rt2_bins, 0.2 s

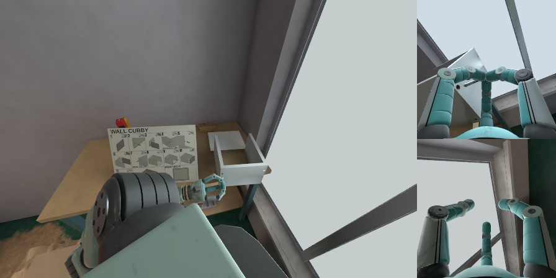R 251 -346 724, 53 -50 -69, -14 75 -65, 50, tips 0 -33 147, 28 16 147, -29 17 146. L 323 301 911, 88 -46 11, -47 -88 6, 1, tips 0 6 132, 9 -5 132, -8 -4 132. Base. Head 55 40. Camera 71 70 1451, 44 63 -64, 82 -58 0

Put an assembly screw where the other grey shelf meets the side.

0 128 128 128 128 128 128 165 128 128 128 128 128 128 128 128 128 129 131 129 128 128 125 255 128 128 128 128 128 128 128 128 128 128 128 128 128 128
